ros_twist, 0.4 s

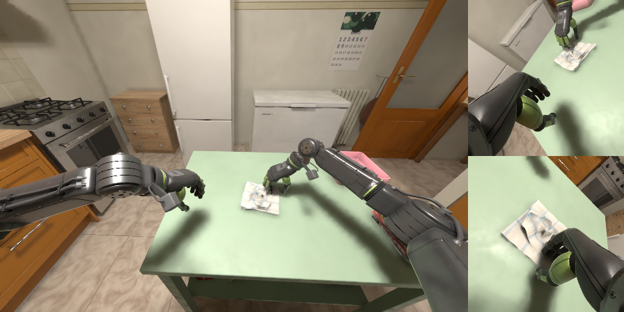R 550 -162 819, 0 -12 -99, 9 99 -11, 31, tips 15 24 124, 21 70 125, 4 69 125, -13 70 122, -28 71 109. L 405 133 931, 7 -5 -100, -85 53 -9, 36, tips 15 -21 124, 21 -72 125, 4 -73 125, -13 -73 121, -28 -75 109. Base. Camera 110 3 1308, 81 2 -58, 2 -100 0

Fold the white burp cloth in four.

right_twist: {linear: {x: -0.003, y: -0.018, z: 0.000}, angular: {x: 0.00, y: 0.00, z: 0.00}}
right_gripper: {position: 0.031}
right_thumb: {thumb_x: 0.000, thumb_y: 0.000, thumb_z: 0.000}
right_index: {index_x: 0.002, index_y: -0.003, index_z: 0.000}
right_middle: {middle_x: 0.003, middle_y: 0.003, middle_z: 0.001}
right_ring: {ring_x: 0.000, ring_y: 0.000, ring_z: 0.000}
right_little: {little_x: 0.000, little_y: 0.000, little_z: 0.000}
left_twist: {linear: {x: 0.000, y: 0.000, z: 0.000}, angular: {x: 0.00, y: 0.00, z: 0.00}}
left_gripper: {position: 0.036}
left_thumb: {thumb_x: 0.000, thumb_y: 0.000, thumb_z: 0.000}
left_index: {index_x: 0.000, index_y: 0.000, index_z: 0.000}
left_middle: {middle_x: 0.000, middle_y: 0.000, middle_z: 0.000}
left_ring: {ring_x: 0.000, ring_y: 0.000, ring_z: 0.000}
left_little: {little_x: 0.000, little_y: 0.000, little_z: 0.000}
cmd_vel: {linear: {x: 0.000, y: 0.000}, angular: {z: 0.000}}
